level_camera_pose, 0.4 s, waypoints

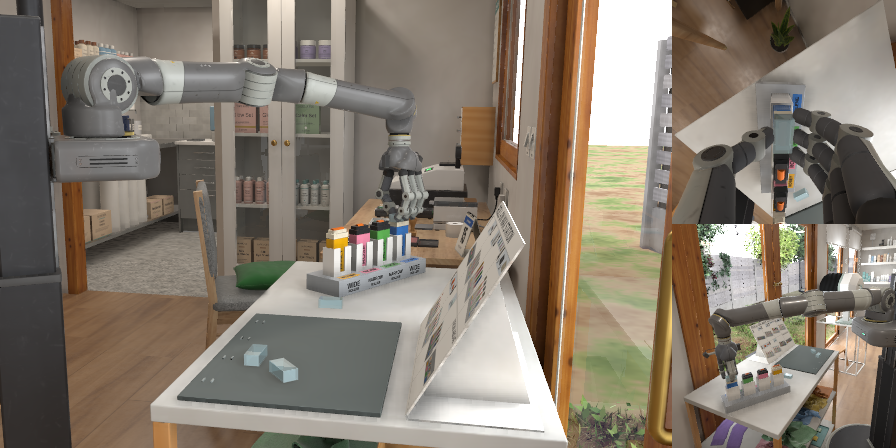R 172 271 1760, 2 100 -8, 72 -7 -69, 21, tips 0 -24 175, 30 20 178, 0 20 178, -30 19 178. Base. Camera 438, 0 17 99, 100 -1 0
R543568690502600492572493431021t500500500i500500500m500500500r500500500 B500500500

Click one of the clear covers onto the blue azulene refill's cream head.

R543565690501600492572494431006t500521492i500488496m500486496r500488496
